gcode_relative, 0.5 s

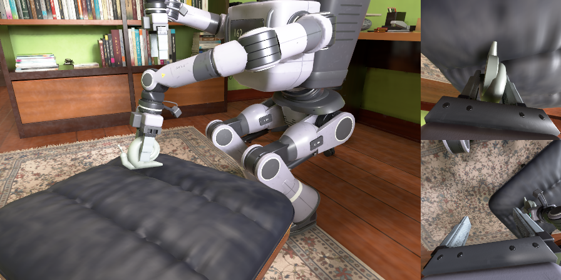R 450 -38 727, 0 0 -100, 0 100 0, 94. L 572 171 475, 28 3 -96, -10 99 0, 45. Camera 701 935 806, -38 -85 -36, -91 41 0

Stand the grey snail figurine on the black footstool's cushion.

T2 G91 G1 X8.0 Y37.3 Z16.6 A0.9 B2.4 C-17.2 S34.8
